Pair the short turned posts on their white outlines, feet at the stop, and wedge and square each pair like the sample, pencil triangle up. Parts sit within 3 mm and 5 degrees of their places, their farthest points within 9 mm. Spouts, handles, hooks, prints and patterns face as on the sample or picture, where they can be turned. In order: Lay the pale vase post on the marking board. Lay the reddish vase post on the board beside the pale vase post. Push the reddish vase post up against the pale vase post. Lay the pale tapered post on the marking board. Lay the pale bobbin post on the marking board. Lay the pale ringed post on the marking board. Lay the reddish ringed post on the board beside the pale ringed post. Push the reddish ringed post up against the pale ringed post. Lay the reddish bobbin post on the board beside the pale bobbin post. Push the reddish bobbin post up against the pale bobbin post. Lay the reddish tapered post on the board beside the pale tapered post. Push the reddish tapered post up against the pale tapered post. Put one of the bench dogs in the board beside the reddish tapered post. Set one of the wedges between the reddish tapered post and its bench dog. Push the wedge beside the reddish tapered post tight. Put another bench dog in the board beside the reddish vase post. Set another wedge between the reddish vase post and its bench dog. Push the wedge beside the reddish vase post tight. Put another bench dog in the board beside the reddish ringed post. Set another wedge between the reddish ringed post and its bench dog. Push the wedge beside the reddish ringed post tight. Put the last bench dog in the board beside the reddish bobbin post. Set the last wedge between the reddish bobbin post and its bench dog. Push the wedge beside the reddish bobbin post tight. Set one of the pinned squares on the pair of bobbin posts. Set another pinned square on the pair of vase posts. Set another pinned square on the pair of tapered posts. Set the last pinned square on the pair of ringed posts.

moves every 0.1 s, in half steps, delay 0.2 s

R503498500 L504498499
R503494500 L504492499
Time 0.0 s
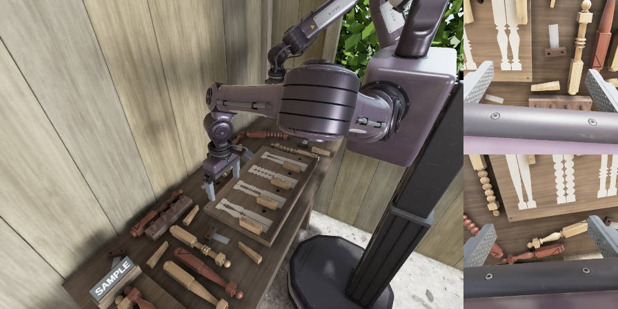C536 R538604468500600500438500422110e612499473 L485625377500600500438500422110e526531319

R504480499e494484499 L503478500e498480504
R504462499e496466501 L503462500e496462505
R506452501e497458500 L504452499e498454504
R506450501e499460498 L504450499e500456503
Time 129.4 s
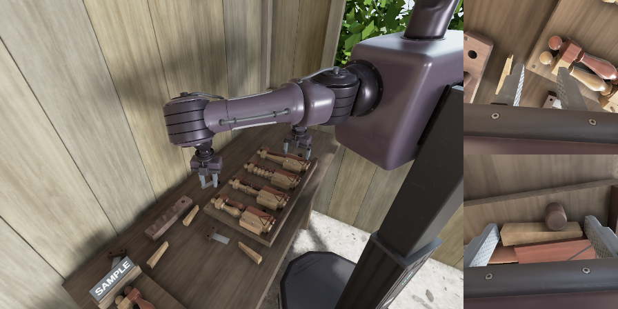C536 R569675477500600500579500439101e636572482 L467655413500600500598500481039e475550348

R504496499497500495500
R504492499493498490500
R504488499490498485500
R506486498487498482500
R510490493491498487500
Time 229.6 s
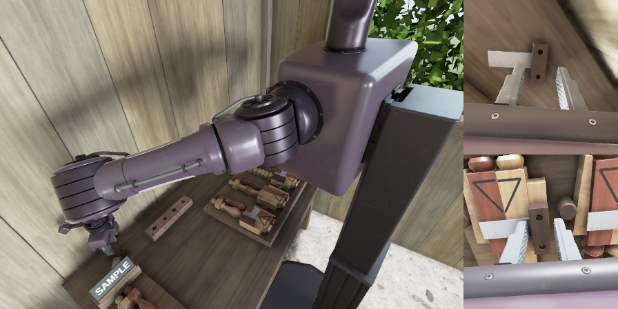C536 R558669459500600500444500417031e621562477 L384673359490599506480492598038e438561314

R502452499 L506534501
R502442499 L504540502
R502450499 L503536500
R502466499 L503526500
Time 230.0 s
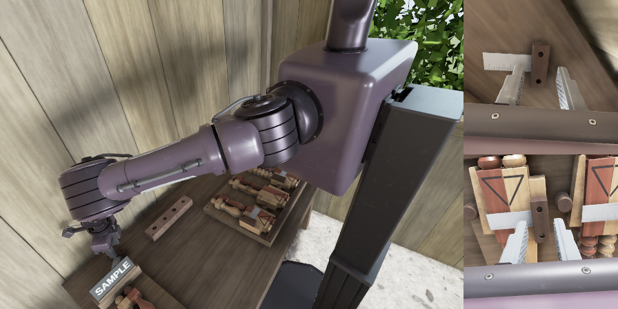C536 R558660459500600500444500417031e624559476 L384680360491599507480491598038e438565318

R502482499
L502502499
L502498499
L503498498500500500462
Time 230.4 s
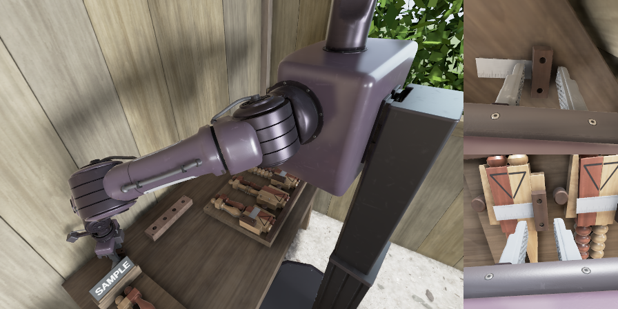C536 R558655459500600500443500418031e625557476 L384684360491599507480491598038e438567320

hold
L502498499
hold
hold
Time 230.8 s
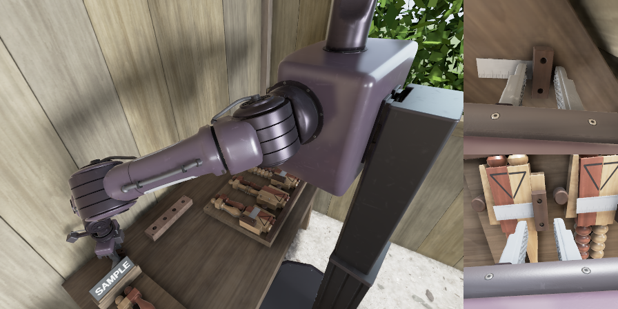C536 R558655459500600500444500417031e625557476 L384684360491599507480491598021e438567320

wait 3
L503480500
L506460501500502500500
L517432503498512501500
L533414509497526502500e498446460
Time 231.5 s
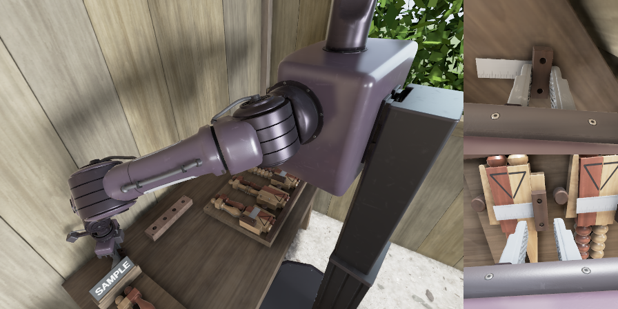C536 R558655459500600500444500417031e625557476 L384681360491599507480491598020e438565317

L560414519494546502500e501446463
L583428527491564501500
L598452531490578500500
L607476534488586501500
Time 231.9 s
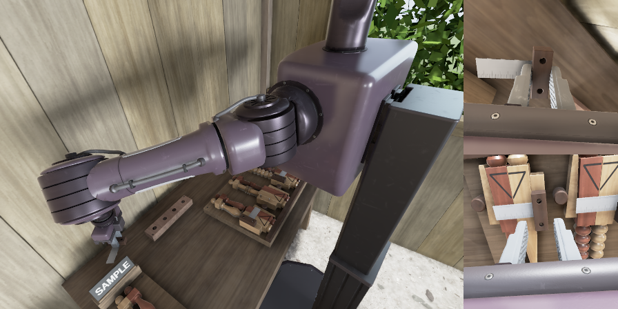C536 R558655459500600500444500417031e625557476 L394664363491599506507494600020e439553307

L611490536488590501500
L614498537490592500500
L614500537492592499500e490492534
L613498538490592497500
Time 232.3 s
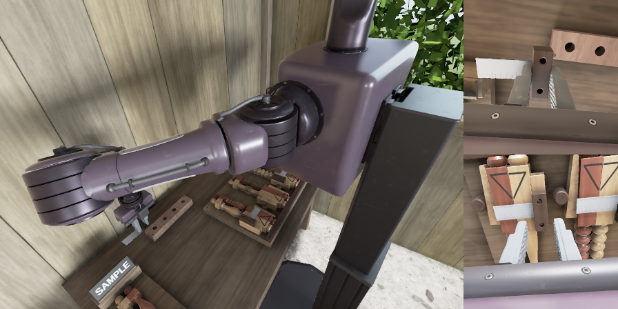C536 R558655459500600500444500417031e625557476 L418659371493600503567503574020e438551308

L611498536490592497500
L611500536493590497500
L613500538495590496500
L613500535492592496500e492500589
